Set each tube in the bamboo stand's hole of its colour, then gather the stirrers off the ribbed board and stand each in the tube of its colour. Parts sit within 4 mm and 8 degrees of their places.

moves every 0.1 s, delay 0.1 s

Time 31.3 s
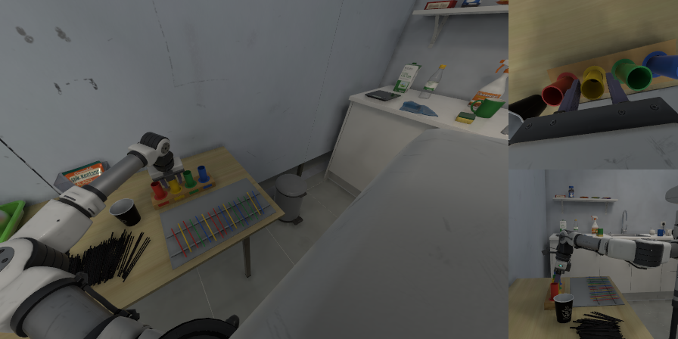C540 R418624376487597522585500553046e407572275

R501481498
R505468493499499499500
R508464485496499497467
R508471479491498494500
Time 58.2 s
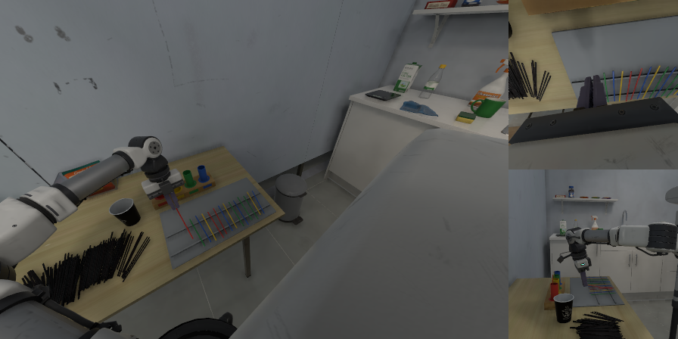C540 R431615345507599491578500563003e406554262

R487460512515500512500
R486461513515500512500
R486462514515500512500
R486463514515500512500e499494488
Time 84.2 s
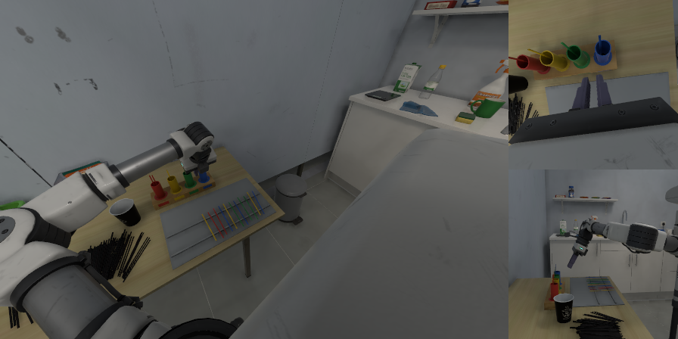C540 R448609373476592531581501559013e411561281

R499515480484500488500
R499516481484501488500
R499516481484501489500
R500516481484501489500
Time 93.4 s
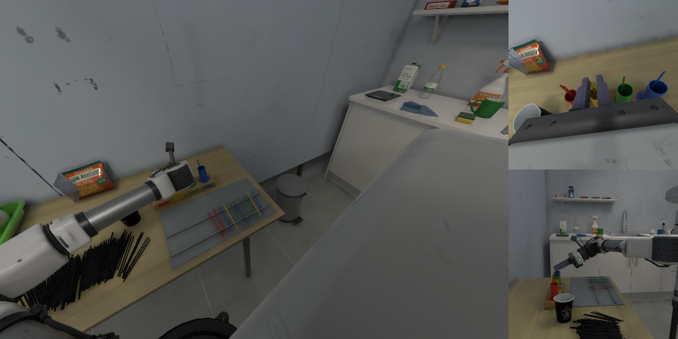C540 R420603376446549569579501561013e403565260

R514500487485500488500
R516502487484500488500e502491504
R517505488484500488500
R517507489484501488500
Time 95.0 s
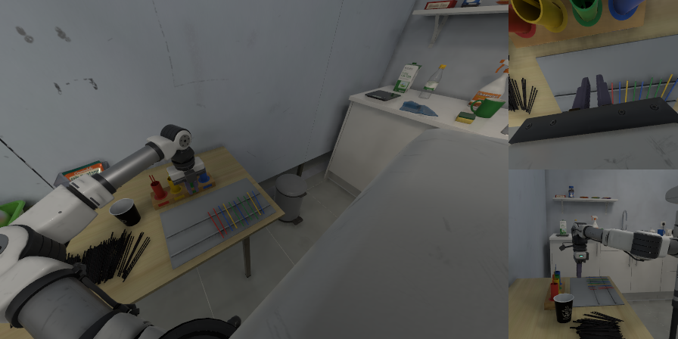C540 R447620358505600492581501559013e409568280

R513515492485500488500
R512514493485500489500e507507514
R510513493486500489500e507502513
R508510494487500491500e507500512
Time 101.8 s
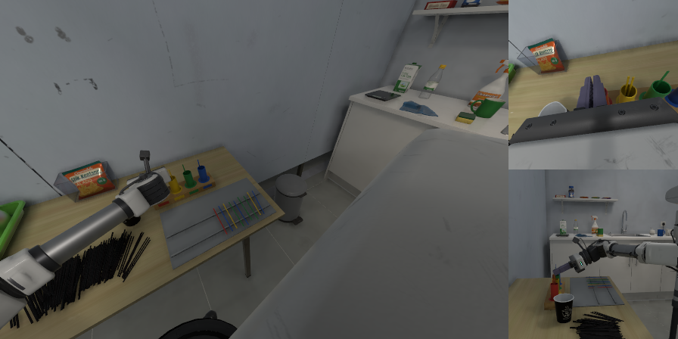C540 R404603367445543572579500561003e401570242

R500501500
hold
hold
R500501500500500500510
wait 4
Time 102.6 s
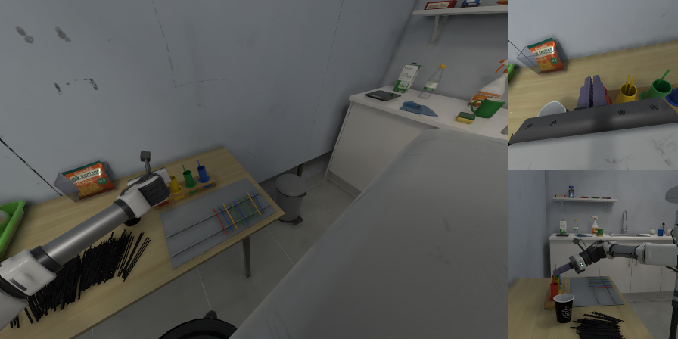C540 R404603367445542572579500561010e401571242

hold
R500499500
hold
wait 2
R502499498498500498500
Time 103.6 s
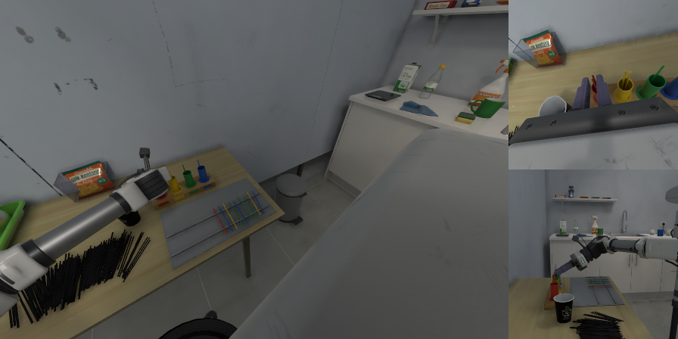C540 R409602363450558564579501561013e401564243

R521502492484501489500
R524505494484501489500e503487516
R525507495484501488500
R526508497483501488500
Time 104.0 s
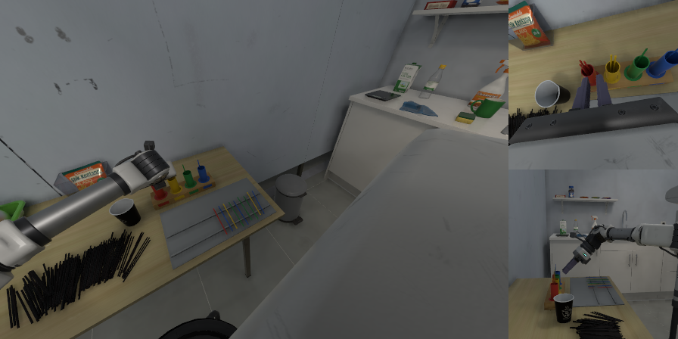C540 R418604361461576551580501559013e403557249

R527510498483501489500
R529512499484501489500
R529513499484501488500
R529514500484501488500
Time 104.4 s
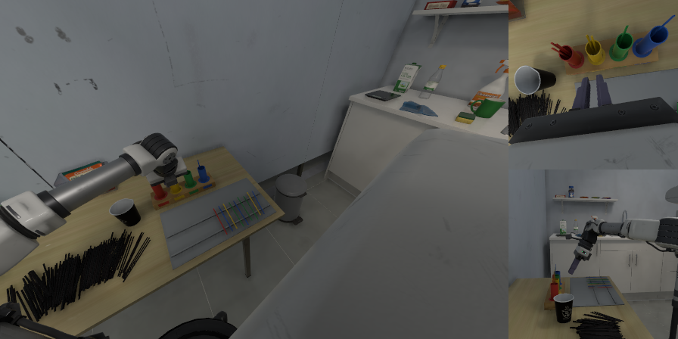C540 R431609360477593529582502558013e405556260

R529515501484501488500
R529516501484501489500
R528516501483501489500
R527516501484501489500
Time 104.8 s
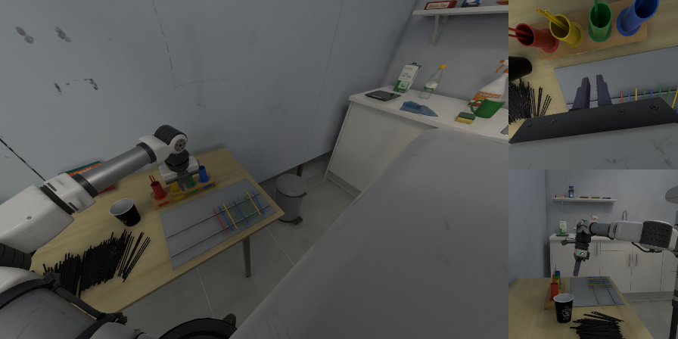C540 R441615360491599509583502556013e408558273

R525516500484501488500
R524516499484501488500
R523515499484501489500
R521515499484501489500
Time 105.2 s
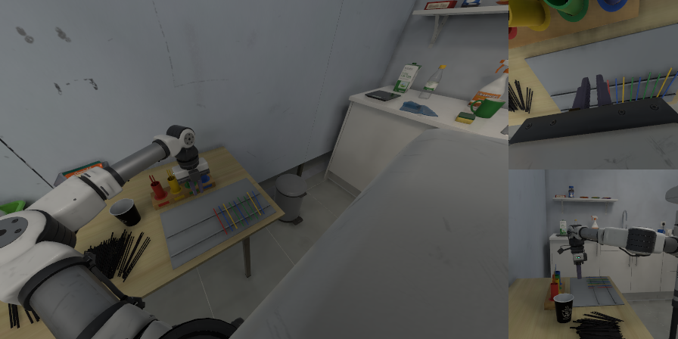C540 R451621360507599486584501554013e412564285

R518515498484501489500
R514513497485501490500
R511511496487501491500e510510516
R508509496492501494500e506503509
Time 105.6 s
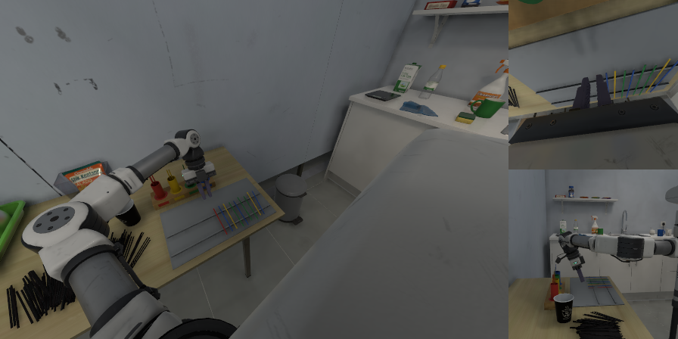C540 R458627359522591464585500553013e417571293

R505507498e503497504
R502505499499500499500e501497501
R501503499
R500501499500500500500
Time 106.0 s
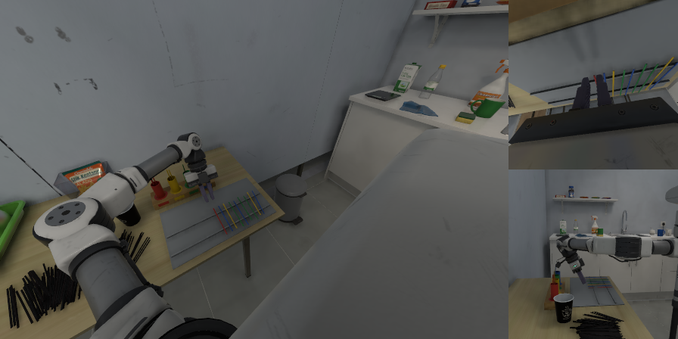C540 R459629358523590462585500553013e418570294

hold
hold
hold
R504508495
R507516491500501500500
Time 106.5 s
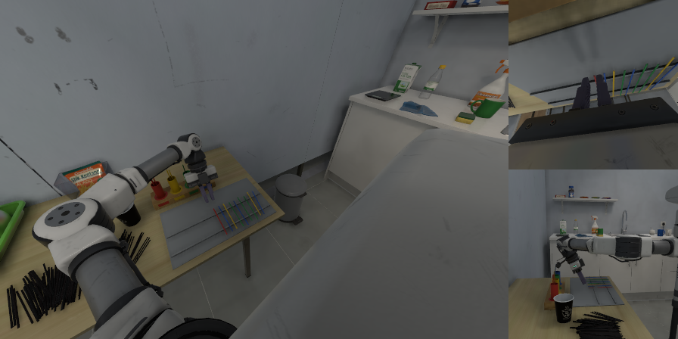C540 R459629358523590463585500552013e417571294

R506519491
R503516495
R501511498
R501506499
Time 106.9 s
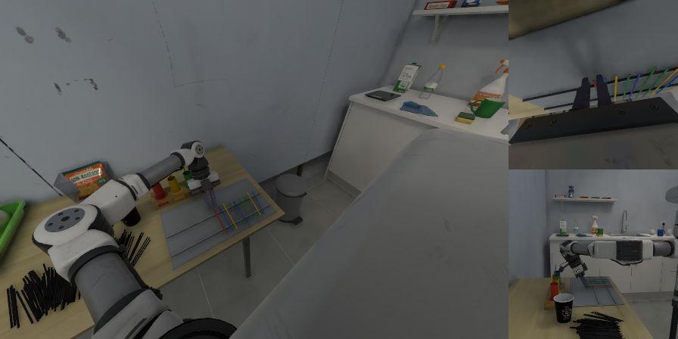C540 R461637355523590462586500552013e416574293

hold
hold
R500501500500500500487
hold
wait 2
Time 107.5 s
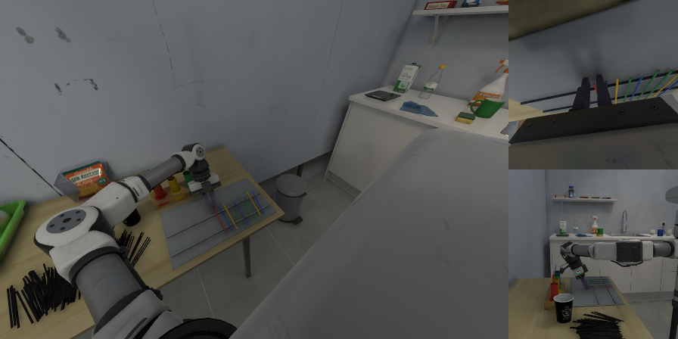C540 R461637355523590462586500552013e416574293

hold
hold
hold
hold
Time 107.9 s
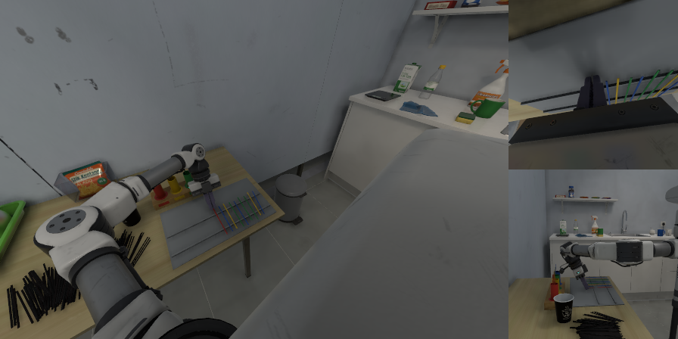C540 R461637355523590462586500552003e416574293

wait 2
R499493500502500501500
R497484501504499502500
R493473503508499506500
R489465504512499509500
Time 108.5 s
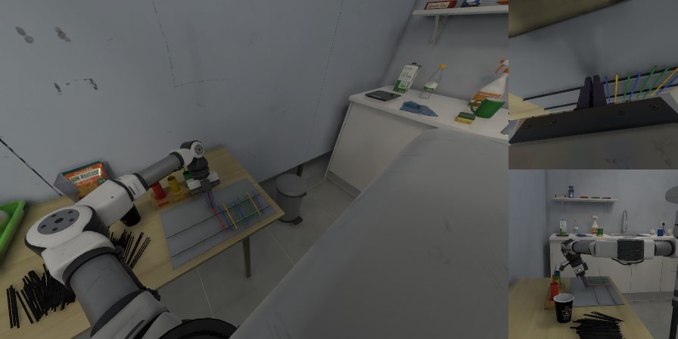C540 R460631355519593468585500552003e415570290

R485461504515499511500
R483460505516499511500
R481460505516499511500
R479459506516499511500
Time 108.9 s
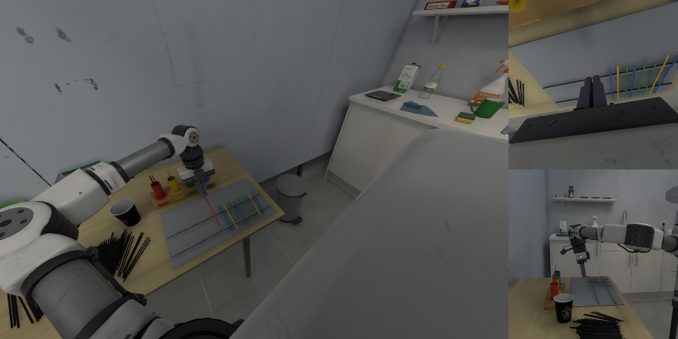C540 R453615357505599490584502554003e412557281

R477460505516499511500
R476461506515499511500
R474462506515499511500
R473463506516499511500e496487476
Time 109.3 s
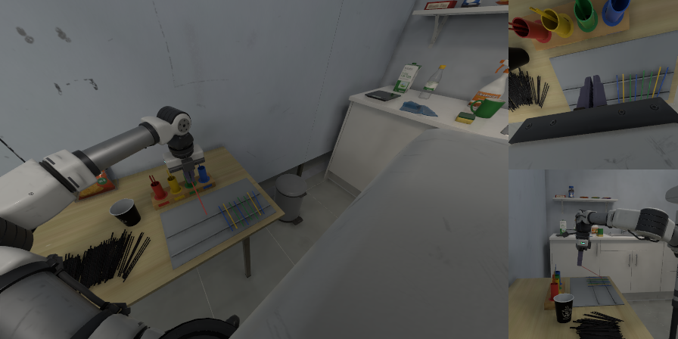C540 R443599360489599512583502556003e411546271

R472464505516499511500e494497478
R472466506516499511500e494498477
R471468506516499511500
R472470506516499511500
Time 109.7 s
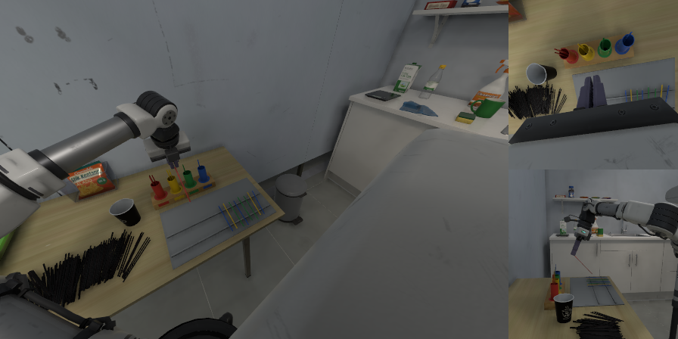C540 R431584362474590534582502557003e409544262

R472473505516499511500e493507481
R472475505516499511500e491515483
R472479505516498511500e493512482
R473481505516498512500e495506479
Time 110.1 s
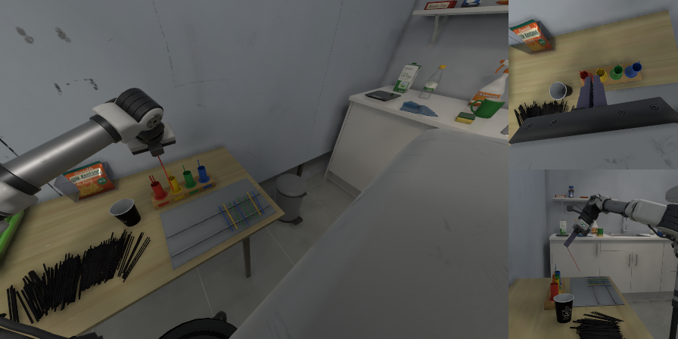C540 R418573365458573554580501560003e406547254

R476483505516499512500e496505480
R477487504516499511500e495509481
R479492503515499510500
R482495503514499509500
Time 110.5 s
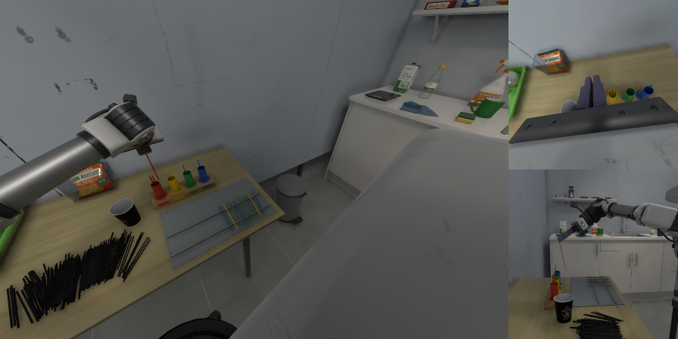C540 R410568366449555566579500561003e404551246

R488498502510499507500
R493499501506500505500
R498500501503500503500
hold
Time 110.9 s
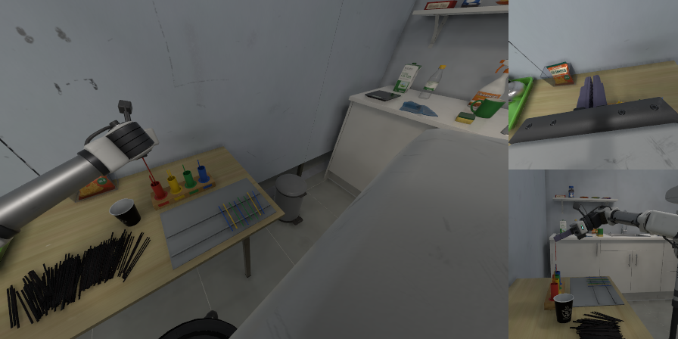C540 R407568367445543571579500561003e403554243

hold
hold
R500509500
R499519500
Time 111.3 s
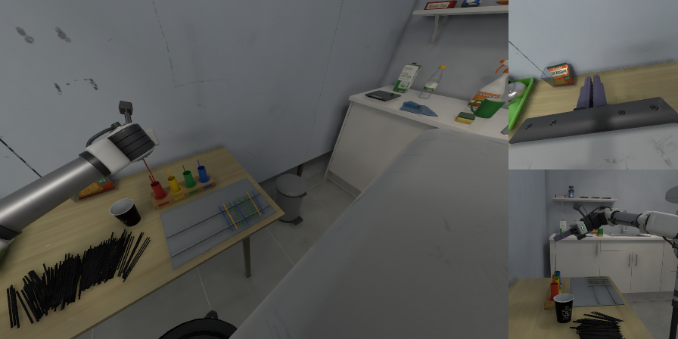C540 R407569367444543571579500562003e403554244

R499534500
R499546500
R499552500e495531501
R500551500
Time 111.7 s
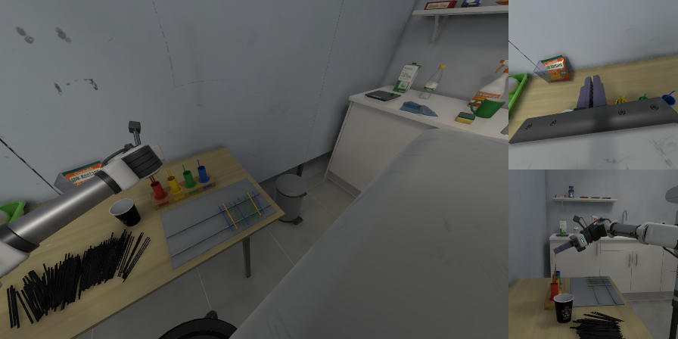C540 R406586367444543571579500562003e401563243

R500545500
R500537500
R500525500
R500515500
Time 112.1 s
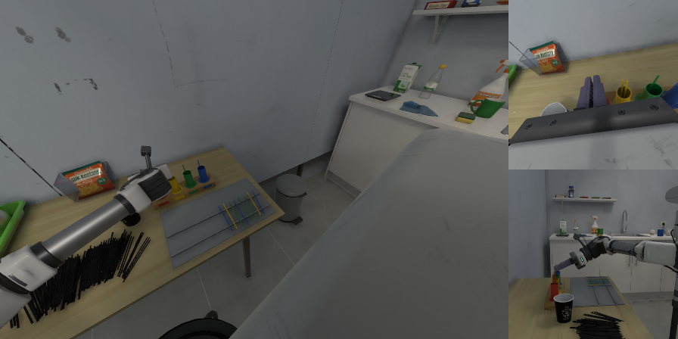C540 R407602367445543571579500561003e401572244

R500507500
R500503500
hold
hold
R500501500500500500510
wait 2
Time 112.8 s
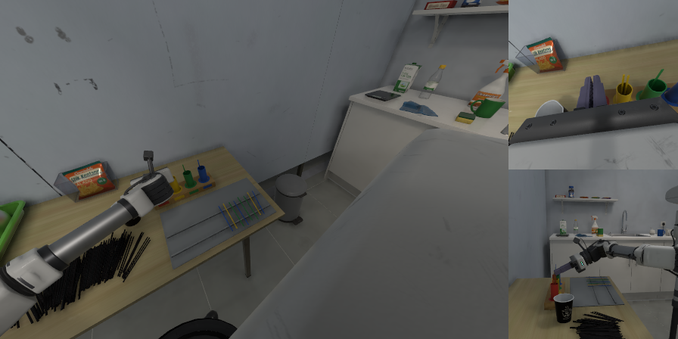C540 R407603367444543571579500561003e400573244

hold
hold
R500499500
hold
hold
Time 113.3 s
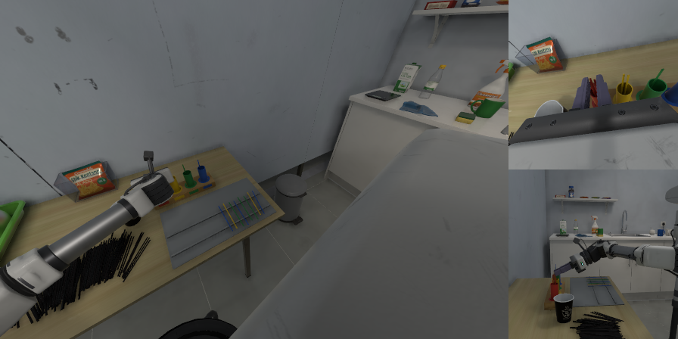C540 R407603367444543571579500561013e400573244

hold
R502499498498500498500
R505498495494500496500
R510497492490501493500
R515498491487501491500
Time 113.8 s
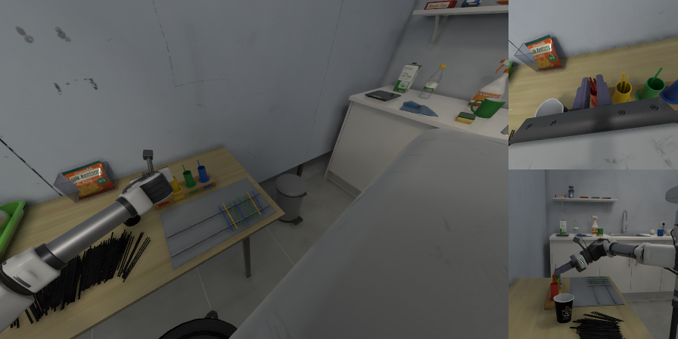C540 R408602366446549569579500561013e401569244

R520500491485501489500
R523503493484501489500
R524505495483501489500e503486518
R525506496483501488500e504491523
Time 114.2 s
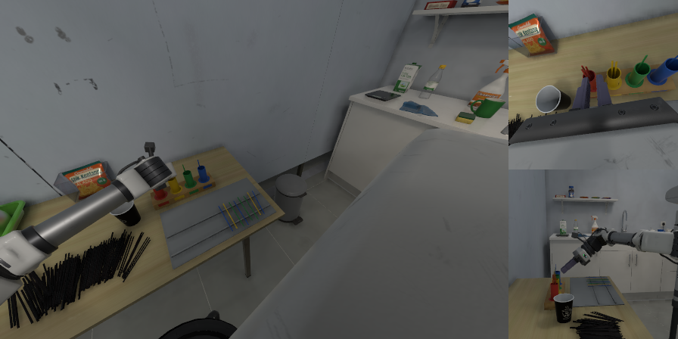C540 R417603362457572555580502560013e402561249

R527509497483501488500
R529510499484501489500
R530512500484501489500
R530513501484501488500
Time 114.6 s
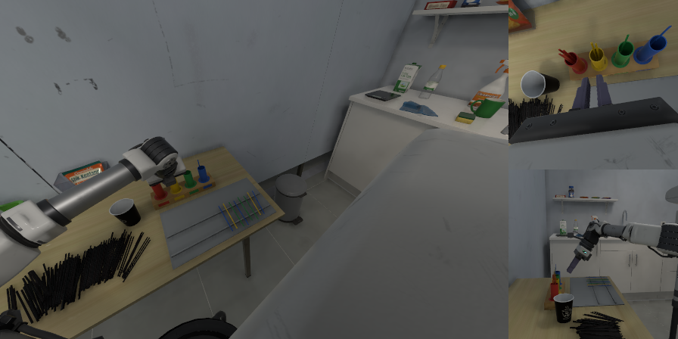C540 R427606361469587539581503558013e404559260

R530514501484501488500
R530515502484501489500
R530515502484501489500
R530516503484501489500
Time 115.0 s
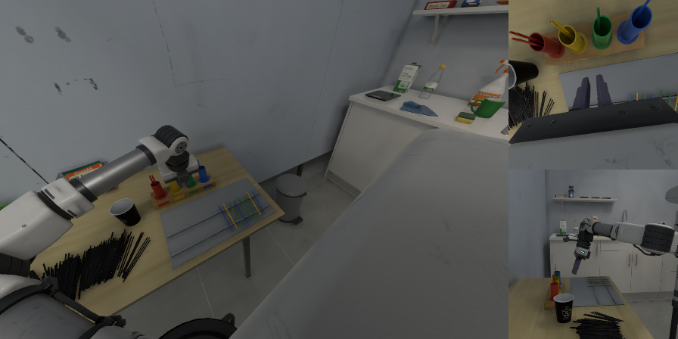C540 R440612362485597518583502556013e408561273

R529516502484501489500
R527517502484502488500
R525516501484501488500
R524516501484501489500
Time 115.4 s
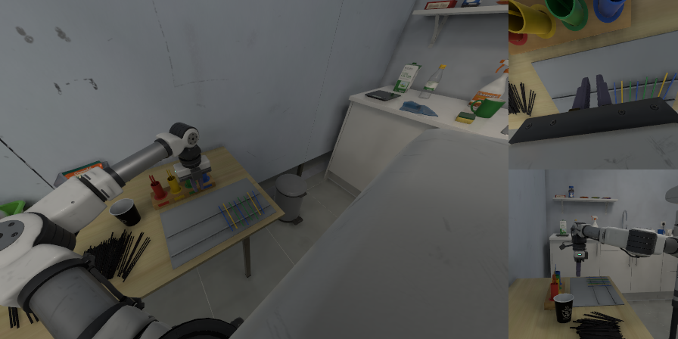C540 R453620363504600492584501554013e413566286

R522515500484501489500
R519515498484501489500e514514523
R515513497485501490500e513507519
R512511497487501491500e511504514
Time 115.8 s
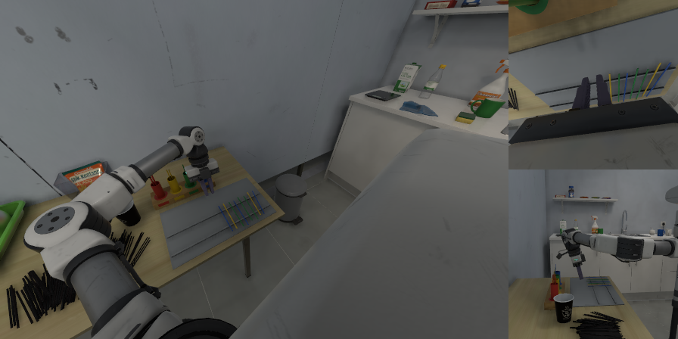C540 R461626362518593469585501553013e419571295

R508509497492501494500
R504507497
R502504498
hold
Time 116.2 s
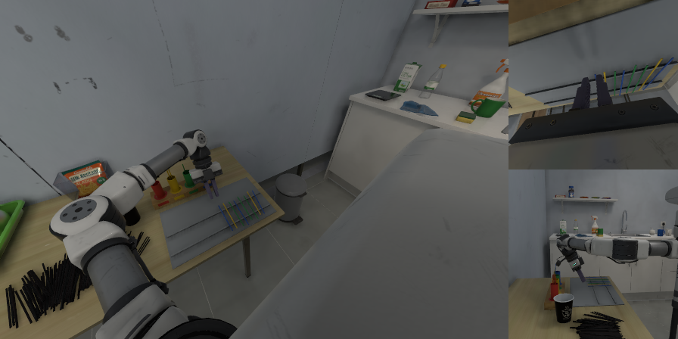C540 R463628361523590462586500552013e420572297

R500501500
hold
hold
R504509496
